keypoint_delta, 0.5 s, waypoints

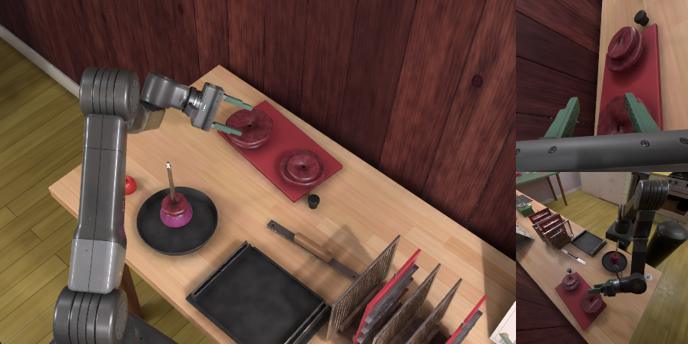R -37 1291 1171, 91 41 -7, -38 74 -56, 60. Base. Camera 1420, 0 79 61, 100 0 0

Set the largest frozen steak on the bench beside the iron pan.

R431501523502459509518489558
